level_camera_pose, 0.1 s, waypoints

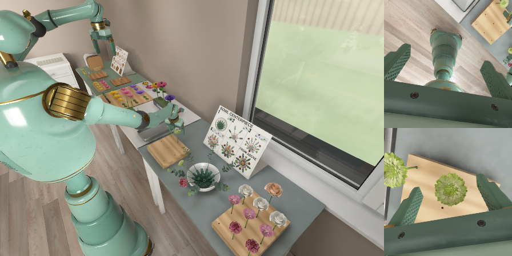R -131 834 1060, 7 97 23, 92 3 -39, 84. L -491 323 1137, 0 100 0, 90 0 -44, 110. Base. Camera 1816, -2 61 79, 100 3 0
R467708515507597523592503461084 L377581534500600500590500456110 B500500500

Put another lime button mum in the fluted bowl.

R467709515507597523592502461084 B500499500
